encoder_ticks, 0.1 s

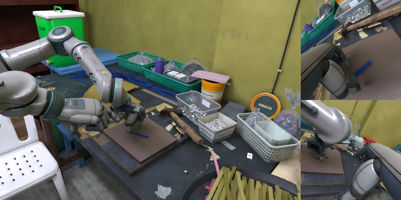R joints 154 49 43 136 55 45 -96, 478 -40 175, 21 32 -92, 95 15 27, 65, tips 15 -10 122, 16 103 119, 7 36 87, -9 31 79, -19 32 71. L joints 112 27 63 94 -69 -109 154, 587 125 48, 0 -1 -100, -58 -81 1, 7, tips 18 -29 104, 18 -66 105, 6 -36 87, -9 -31 78, -19 -32 70. Torso joints 787. Camera 563 -543 511, 10 89 -45, 99 -10 2
3803,2602,2537,3595,2669,2556,952,65,15,-10,122,16,103,119,7,36,87,-9,31,79,-19,32,71,3326,2356,2765,3119,1266,810,3798,7,18,-29,104,18,-66,105,6,-36,87,-9,-31,78,-19,-32,70,787

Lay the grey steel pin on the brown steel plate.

3801,2599,2538,3594,2668,2556,955,65,15,-10,122,17,103,119,6,36,88,-9,32,79,-18,32,71,3336,2402,2788,3125,1241,807,3736,9,18,-28,104,18,-67,105,6,-36,87,-9,-32,77,-18,-33,71,787
